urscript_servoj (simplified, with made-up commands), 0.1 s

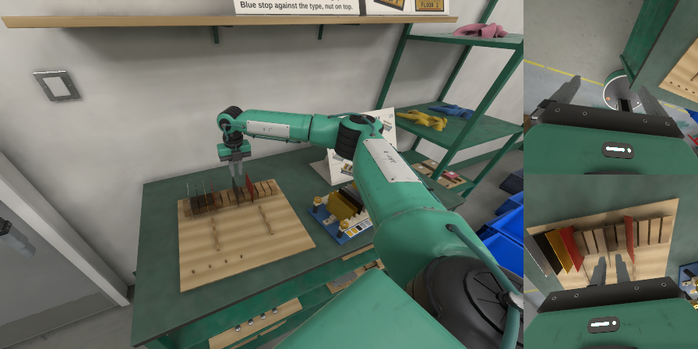R joints 90 40 -93 78 -89 87 50, 697 -284 154, 0 0 -100, -21 -98 0, 18. L joints 98 55 -86 107 97 -99 53, 553 289 263, 0 0 -100, 0 -100 0, 110. Torso joints 621. Base. Head -32 38. Camera 129 -45 624, 67 -41 -62, -53 -85 0
right: servoj([1.5748, 0.7064, -1.6173, 1.3652, -1.5599, 1.5264, 0.8679])
right: rq_move(213)
left: servoj([1.7099, 0.9649, -1.5021, 1.8748, 1.7004, -1.7198, 0.9229])
left: rq_move(0)
set_torso([0.621])
set_base([0.000, 0.000, 0.0000])
set_head([-0.5548, 0.6667])

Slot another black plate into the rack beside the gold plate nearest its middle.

right: servoj([1.5458, 0.6732, -1.6219, 1.3307, -1.5771, 1.4941, 0.8708])
left: servoj([1.7106, 0.9653, -1.5015, 1.8767, 1.7013, -1.7200, 0.9246])
set_base([0.000, 0.000, -0.0001])
